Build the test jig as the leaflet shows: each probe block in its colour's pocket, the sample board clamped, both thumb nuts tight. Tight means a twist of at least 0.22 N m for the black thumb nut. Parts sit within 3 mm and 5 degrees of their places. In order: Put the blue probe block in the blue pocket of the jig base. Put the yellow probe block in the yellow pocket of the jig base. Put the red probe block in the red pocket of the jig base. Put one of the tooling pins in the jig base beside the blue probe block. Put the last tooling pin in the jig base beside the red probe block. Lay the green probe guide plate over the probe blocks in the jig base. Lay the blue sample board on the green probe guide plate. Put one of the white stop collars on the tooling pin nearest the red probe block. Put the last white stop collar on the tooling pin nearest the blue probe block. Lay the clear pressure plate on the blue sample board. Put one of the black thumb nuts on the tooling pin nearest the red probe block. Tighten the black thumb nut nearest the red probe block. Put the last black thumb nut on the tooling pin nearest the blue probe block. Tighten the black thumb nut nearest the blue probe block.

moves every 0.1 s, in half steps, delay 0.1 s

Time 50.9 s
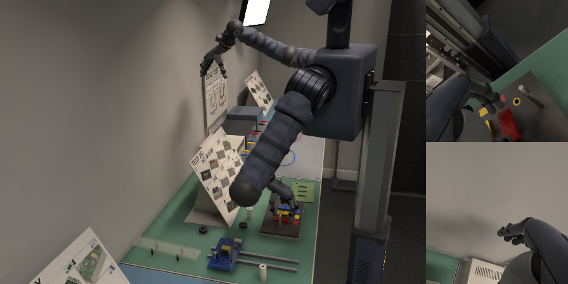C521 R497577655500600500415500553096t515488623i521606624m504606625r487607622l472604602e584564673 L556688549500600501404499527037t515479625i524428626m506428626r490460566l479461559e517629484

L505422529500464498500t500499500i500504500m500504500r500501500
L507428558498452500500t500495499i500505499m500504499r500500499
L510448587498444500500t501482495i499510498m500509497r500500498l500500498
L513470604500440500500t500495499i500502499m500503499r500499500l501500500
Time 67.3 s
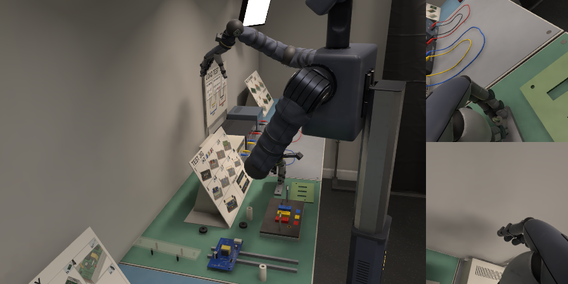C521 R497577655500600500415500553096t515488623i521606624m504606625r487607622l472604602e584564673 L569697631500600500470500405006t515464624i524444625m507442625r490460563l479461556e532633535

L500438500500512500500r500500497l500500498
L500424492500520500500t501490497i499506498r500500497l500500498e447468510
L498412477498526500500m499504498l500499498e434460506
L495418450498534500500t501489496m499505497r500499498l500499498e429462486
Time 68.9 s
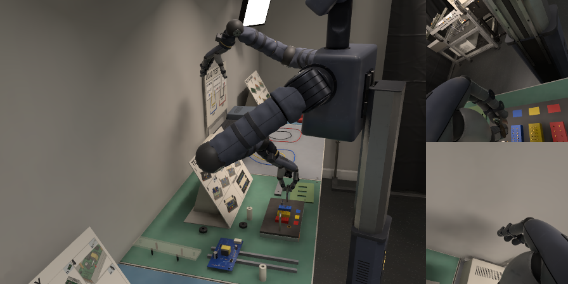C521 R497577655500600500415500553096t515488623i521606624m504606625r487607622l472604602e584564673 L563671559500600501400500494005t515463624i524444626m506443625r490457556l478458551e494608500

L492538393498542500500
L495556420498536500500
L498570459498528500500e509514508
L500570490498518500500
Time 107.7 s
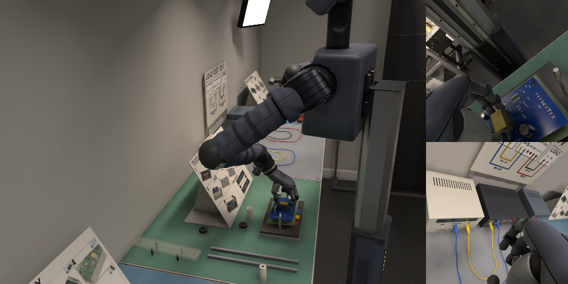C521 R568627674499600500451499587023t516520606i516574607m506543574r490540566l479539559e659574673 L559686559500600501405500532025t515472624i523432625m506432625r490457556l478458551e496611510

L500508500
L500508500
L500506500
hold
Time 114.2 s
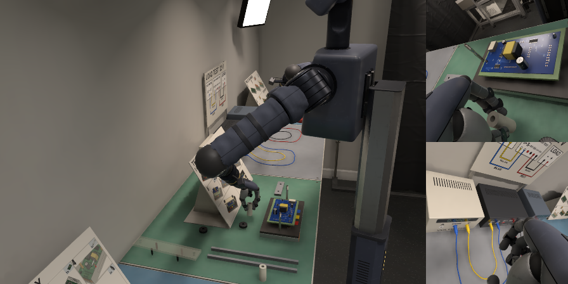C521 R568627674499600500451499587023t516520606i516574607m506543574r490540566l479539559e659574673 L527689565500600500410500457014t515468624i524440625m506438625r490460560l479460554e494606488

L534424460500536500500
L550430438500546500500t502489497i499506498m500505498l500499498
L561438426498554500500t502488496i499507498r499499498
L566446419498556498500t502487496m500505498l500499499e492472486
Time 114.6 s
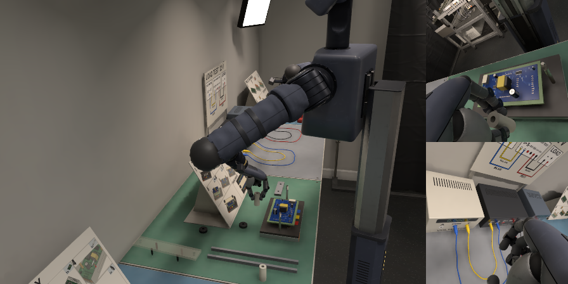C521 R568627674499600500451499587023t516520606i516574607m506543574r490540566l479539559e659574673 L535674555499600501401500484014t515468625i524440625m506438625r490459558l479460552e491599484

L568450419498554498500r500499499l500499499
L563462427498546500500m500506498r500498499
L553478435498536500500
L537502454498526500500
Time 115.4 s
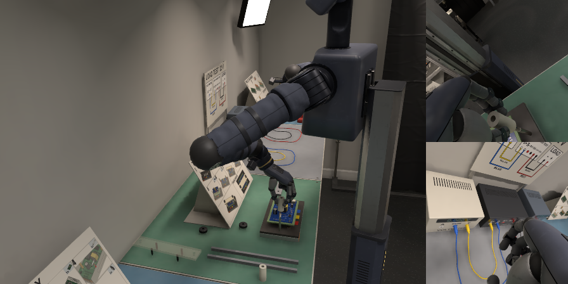C521 R568627674499600500451499587023t516520606i516574607m506543574r490540566l479539559e659574673 L552668534500600500405500530014t516468624i524440626m506438625r490457556l478458551e491597481

L500500500
hold
L498502498
L496506497498500498500
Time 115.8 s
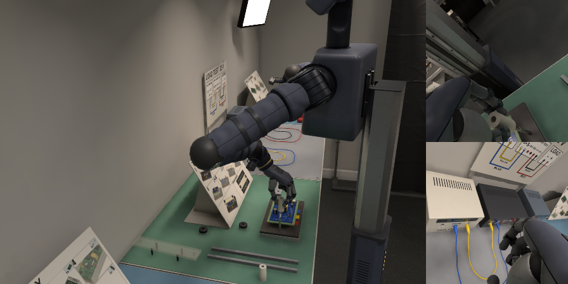C521 R568627674499600500451499587023t516520606i516574607m506543574r490540566l479539559e659574673 L552669534501600500405500531014t516468625i524440625m506438625r490457556l478458551e491597481

L494508499
L496508499498500498500
L500510500t501489497
L502510500
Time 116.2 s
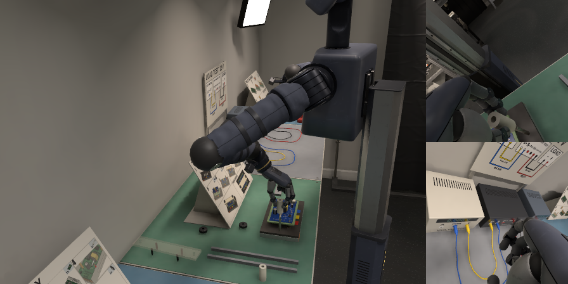C521 R568627674499600500451499587023t516520606i516574607m506543574r490540566l479539559e659574673 L551671534502600499405502531014t516468625i524440625m506438625r490457556l478458551e492598481

L500508500t501488497
hold
hold
hold
L500516500t502488496i499507498m500505498
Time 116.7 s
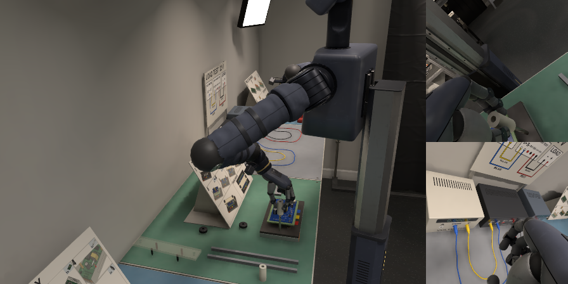C521 R568627674499600500451499587023t516520606i516574607m506543574r490540566l479539559e659574673 L551672534502600499405502531014t516468625i524440626m506438625r490457556l478458551e492598481

L500532500
L502538498
L500538500
L500538500
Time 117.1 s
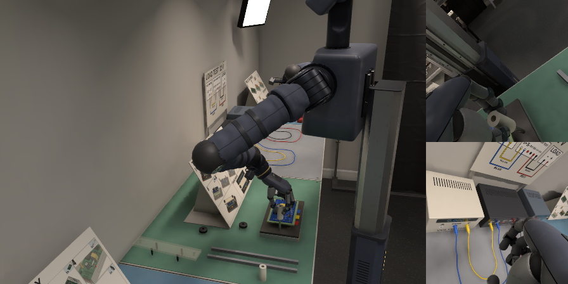C521 R568627674499600500451499587023t516520606i516574607m506543574r490540566l479539559e659574673 L551678534502600499405502531014t516467624i524440626m507438625r490457556l478458551e493601483

L500538500
L500538500e502512511
L500536500
L500526500
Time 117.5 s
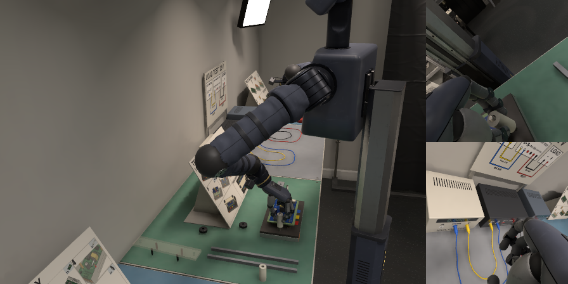C521 R568627674499600500451499587023t516520606i516574607m506543574r490540566l479539559e659574673 L551686534502600499405503531014t516467624i524440626m507438625r490457556l478458551e494604484

L500514500
L500506500
hold
hold
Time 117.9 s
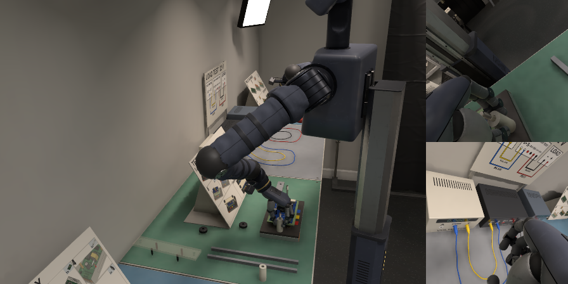C521 R568627674499600500451499587023t516520606i516574607m506543574r490540566l479539559e659574673 L551690534502600499405502531014t516467624i524440626m507438625r490457556l478458551e495606485

Lt501491498i499506499m499504499
Lt500497499i500502499m500501499
Lt500501500i500499500m500499500
Lt500502500i500498500m501498500
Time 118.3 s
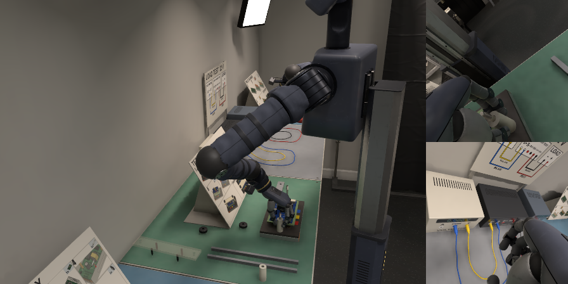C521 R568627674499600500451499587023t516520606i516574607m506543574r490540566l479539559e659574673 L551690534502600499405502531014t516468625i524440626m506438625r490457556l478458551e495606485

Lt500503500i500496500m500497500
Lt500504500i500496500m500496500
Lt500509500i499490500m500491500r500502504l500501504
Lm500494501r500501503l500501503
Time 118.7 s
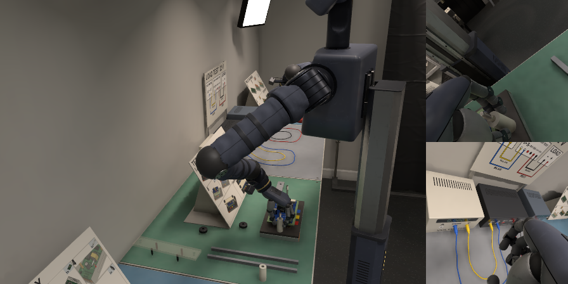C521 R568627674499600500451499587023t516520606i516574607m506543574r490540566l479539559e659574673 L551690534502600499405502531022t516471625i524436626m507434625r490457556l478458551e495606485

Lm500496500r500502506l501502506
Lt499502499r500501504l500501503
Lt499500500r500500504l500500503
Lr500500502l500500502
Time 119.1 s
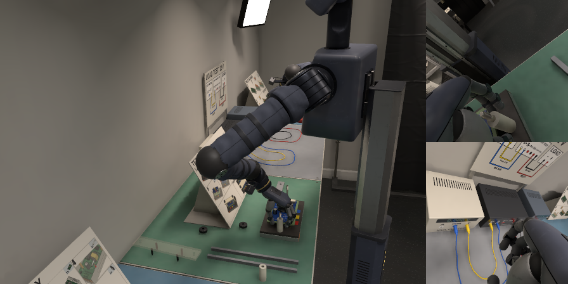C521 R568627674499600500451499587023t516520606i516574607m506543574r490540566l479539559e659574673 L551690534502600499405502531036t516479624i523428626m507428625r490459562l478461556e495606485

Lr500500502
Lr500500502
Lr500500502l501500501
Lr500501501
Lr500501501
L500496500t500501500i500499500m500499501
L500476500
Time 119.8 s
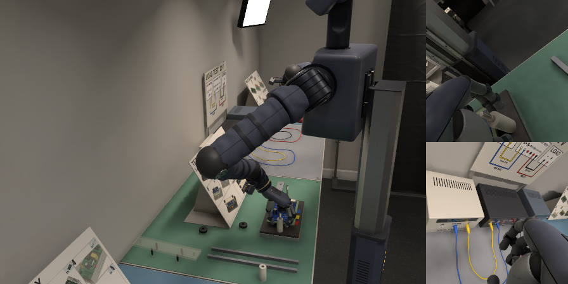C521 R568627674499600500451499587023t516520606i516574607m506543574r490540566l479539559e659574673 L551690534502600499405502531036t515478625i523428626m507428625r490460566l479461559e495605485

L499456496500498500500m500499500
L492446480500488502500
L484446458500476502500
L471456427500464500500
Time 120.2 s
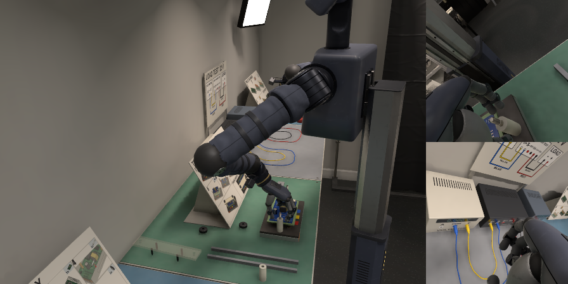C521 R568627674499600500451500587023t516520606i516574607m506543574r490540566l479539559e659574673 L551682532502600499404502527038t515479625i524427626m507427625r490460566l479461559e494601480

L462470401500454500500
L458480388500446500500
L456484388500442500500
L458486390500440502500
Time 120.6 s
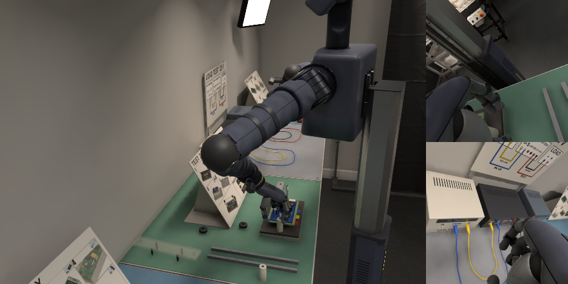C521 R568627673499600500451499587023t516520606i516574607m506543574r490540566l479539559e659574673 L543674514502600500400502495038t515479625i524427626m507427625r490460566l479461559e502584452

L456488390500440502500
L456496392500444502500
L458508398500450502500
L471532429498460500500
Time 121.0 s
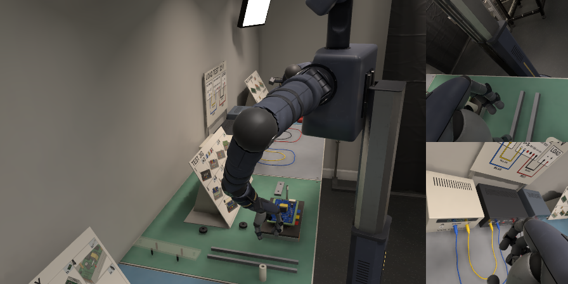C521 R568627674499600500451499587023t516520606i516574607m506543574r490540566l479539559e659574673 L534672490500600501412501453038t515479625i524427626m507427625r490460566l479461559e521563433

L485554462500470500500
L494558487500484500500
L499548496498492502500
L502526502
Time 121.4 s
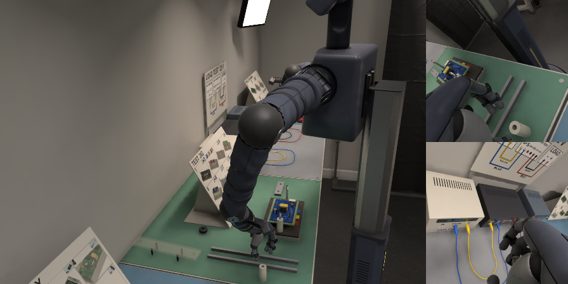C521 R568627673499600500451499587023t516520606i516574607m506543574r490540566l479539559e659574673 L529681480500600501425501434038t515479625i524427626m507427625r490460566l479461559e521563433

L502508500
hold
hold
L500514500
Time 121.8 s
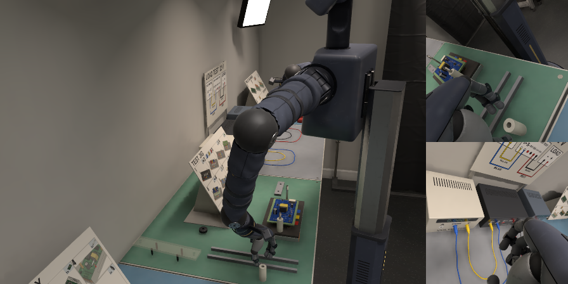C521 R568627674499600500451499587023t516520606i516574607m506543574r490540566l479539559e659574673 L529685480500600500426499433038t515479625i524427626m507427625r490460566l479461559e519566434

L500530502
L502540502500500498500
L502542500
L500536498
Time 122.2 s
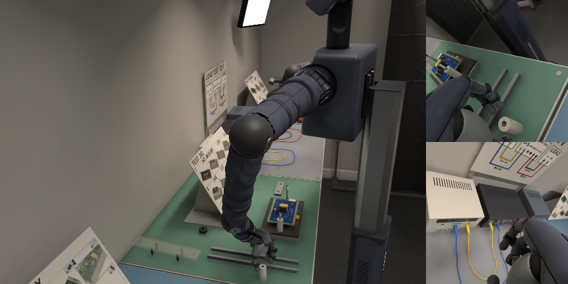C521 R568627674499600500451499587023t516520606i516574607m506543574r490540566l479539559e659574673 L530690480500600500426500433038t515479625i524427626m507427625r490460566l479461559e516570437

L500524498
L500512500
hold
hold
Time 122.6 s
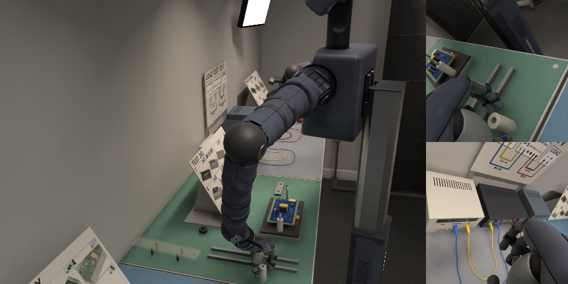C521 R568627674499600500451499587023t516520606i516574607m506543574r490540566l479539559e659574673 L530696480501600500426500433038t515479625i524427626m507427625r490460566l479461559e514574439

hold
Lt500494500i500507499m500505500
hold
Lt500494500i500506500m500505500
Lt500495500i500504500m500505500
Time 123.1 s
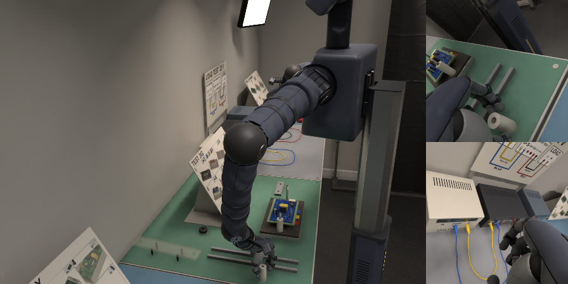C521 R568627674499600500451499587023t516520606i516574607m506543574r490540566l479539559e659574673 L530696480500600500426500433029t515475625i524432625m507430625r490460566l479461559e514574439

Lt500495500i500505500m500505500
Lt500495500i500505500m500505500
Lt500495500i500505500m500505500
Lt500500499i500501500m500505500
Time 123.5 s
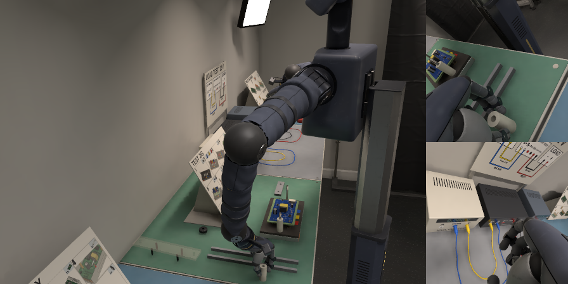C521 R568627674499600500451499587023t516520606i516574607m506543574r490540566l479539559e659574673 L530696480500600500426500433018t515470625i524437626m507436625r490460566l479461559e514574439

Lm500503500
Lt500493498i500503499m499501499r500500499
Lt501487497i499505498m499502498r500500497l500500498
Lt500491499i500503499m500501499
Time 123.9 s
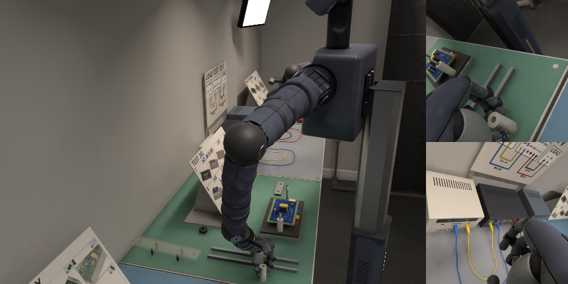C521 R568627674499600500451499587023t516520606i516574607m506543574r490540566l479539559e659574673 L530696480500600500426500433017t515470624i524438626m507439626r490460566l479461559e514574439

Li499504499m500503499r500500497l500500497
L500492500t501492498i499506499m500504499r500500497
L500476500r500500497l501499498
L500458500502502500500t501491497m500504498r500500497l501499498
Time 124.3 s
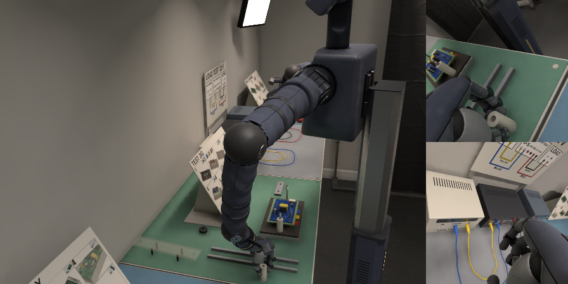C521 R568627674499600500451499587023t516520606i516574607m506543574r490540566l479539559e659574673 L530695480500600500426500433015t515468625i524438626m506438625r490460562l479460556e514574439

L500440500502504500500r500500497l501499498
L500424502500504500500l500500498
L502408502500506500500t501490498i499506498r500499498l500500498e553438465
L510416524500510500500t501489497m500504498r500499498
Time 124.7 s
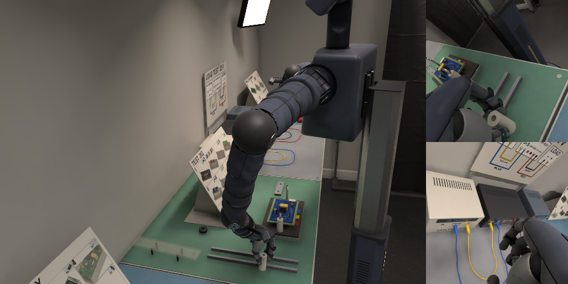C521 R568627674499600500451499587023t516520606i516574607m506543574r490540566l479539559e659574673 L529683480500600500425500434014t515468624i524439626m506439625r490460559l479459553e520564434

L524444564500510500500t501488496i499507497m500505498l500499498
L534470590498512498500r499499499
L533480602500512498500t501488497
L535484604500512500500i498506498r500498499
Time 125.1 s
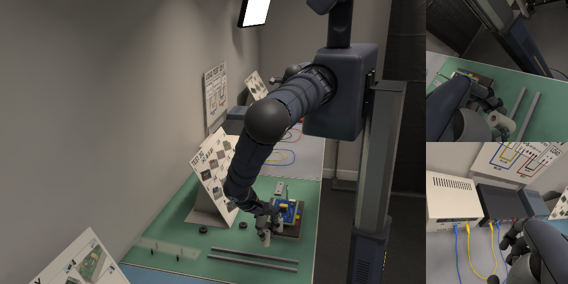C521 R568627673499600500451499587023t516520606i516574607m506543574r490540566l479539559e659574673 L534670491500600500420500440014t515468624i524439625m506439625r490459557l478459551e523561432

L537486603500514500500
L537488603500514500500
L537490603502514500500
L537490603502514500500e432570579
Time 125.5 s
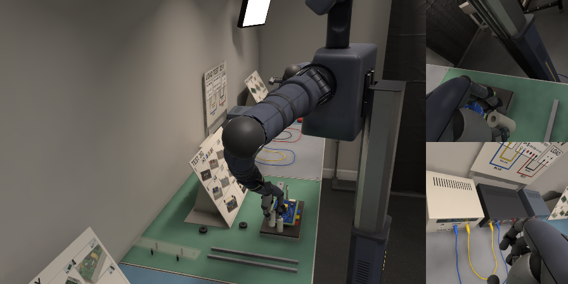C521 R568627674499600500451499587023t516520606i516574607m506543574r490540566l479539559e659574673 L542667513500600500414500449014t515468625i523439625m506439625r490457556l478459551e512573441

L535490602500514498500
L535490602500514498500
L537490603500514500500
L540490601500514500500
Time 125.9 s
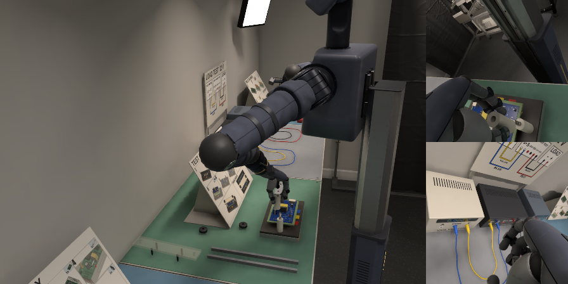C521 R568627674499600500451499587023t516520606i516574607m506543574r490540566l479539559e659574673 L550665535500600500409500459014t515468625i523439625m506439625r490457556l478459551e498589460

L538490601500514500500
L537490603502512500500
L537492603502512500500e487534632
L538492601500512500500
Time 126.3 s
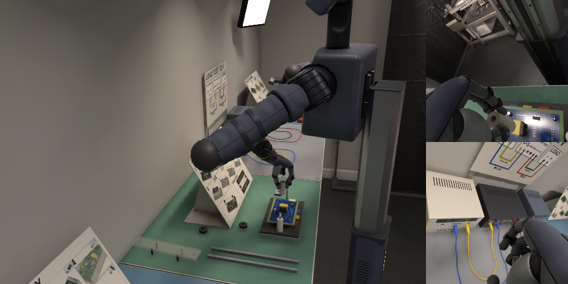C521 R568627674499600500451499587023t516520606i516574607m506543574r490540566l479539559e659574673 L558663557500600500405500468014t515468625i523439625m506439625r490457556l478459551e491601488

R500500500 L536492601500510500500
L532498590502508498500
L525510570502506498500
L516524544502504500500
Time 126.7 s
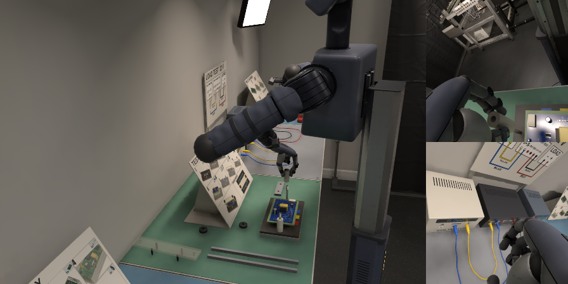C521 R568627674499600500451499587023t516520606i516574607m506543574r490540566l479539559e659574673 L566662579500600500403500476014t515468625i523439625m506439625r490457556l478459551e493606514

L507536518502504500500
L502532502
L498516498
hold
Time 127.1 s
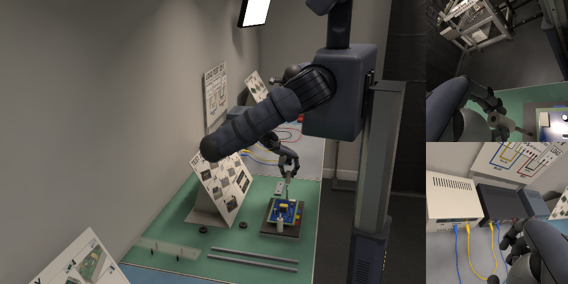C521 R568627674499600500451499587023t516520606i516574607m506543574r490540566l479539559e659574673 L568668585501600500402501479014t515468625i523439625m506439625r490457556l478459551e496609520

hold
hold
L498504498498500500500
L495508495496500497500
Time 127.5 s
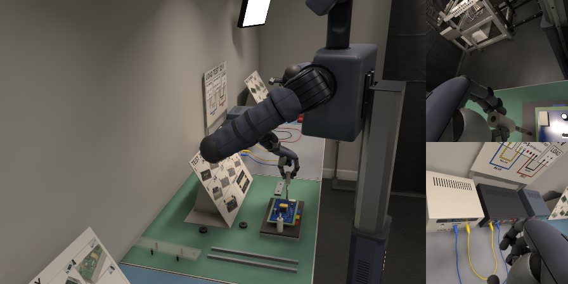C521 R568627674499600500451499587023t516520606i516574607m506543574r490540566l479539559e659574673 L568669584500600501402501479014t515468625i523439625m506439625r490457556l478459551e496610520

L495510495t500488496
L498508498
L500508498
L502510500
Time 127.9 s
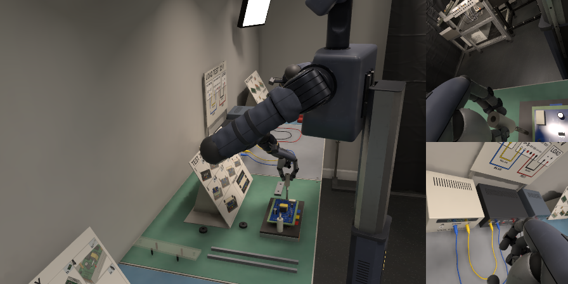C521 R568627674499600500451499587023t516520606i516574607m506543574r490540566l479539559e659574673 L567670584502600499402501479014t515468624i523439625m506439625r490457556l478459551e496610519

hold
L500502500
hold
hold
L500514500
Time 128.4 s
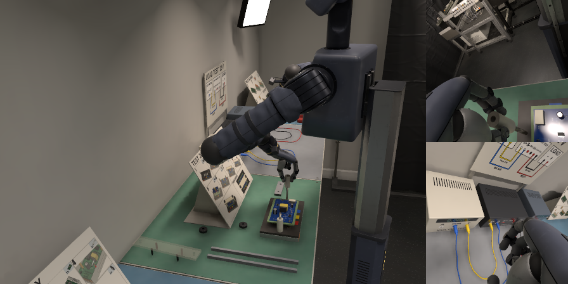C521 R568627674499600500451499587023t516520606i516574607m506543574r490540566l479539559e659574673 L567672584502600499402501479014t515468624i523439625m506439625r490457556l478459551e497611519

L500530500
L500538500
L500538500
L500538498
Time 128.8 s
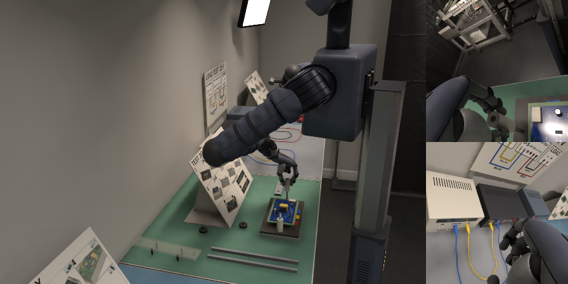C521 R568627674499600500451499587023t516520606i516574607m506543574r490540566l479539559e659574673 L567678584502600499402501479014t515468624i523439625m506439625r490457556l478459551e499614519

L500538498
L500538500
L500536500
L500526500
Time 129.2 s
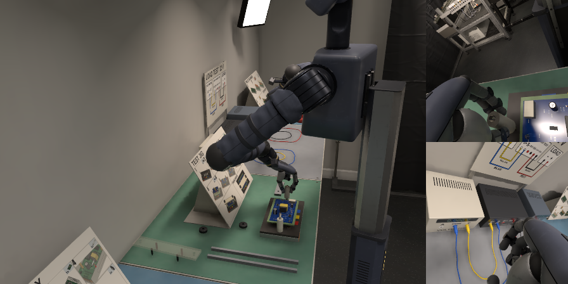C521 R568627674499600500451499587023t516520606i516574607m506543574r490540566l479539559e659574673 L567685584502600499402501479014t515468624i523439625m506439625r490457556l478459551e501616518

L500516500
hold
hold
L500500500
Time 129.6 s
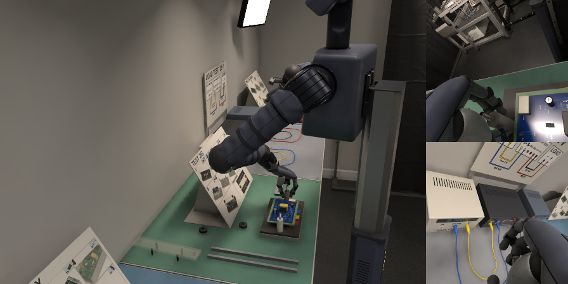C521 R568627674499600500451499587023t516520606i516574607m506543574r490540566l479539559e659574673 L567690584502600499402501479014t515468624i523439625m506439625r490457556l478459551e503618518

hold
Lt500491498i499505499m500503499
Lt500497500i500502500m500501500
Lt500501500i500499500m500499500
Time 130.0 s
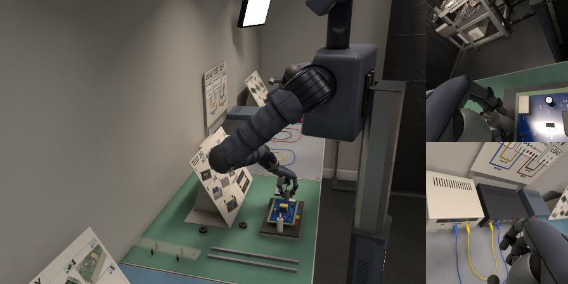C521 R568627674499600500451499587023t516520606i516574607m506543574r490540566l479539559e659574673 L567690584502600499402501479014t514468624i523439625m506439625r490457556l478459551e503618518

Lt500502500i500498500m500498500
Lt500503500i500496500m500496500
Lt500504500i500496500m500496500
Lt500509500i500491500m500491500r500500503l500500503
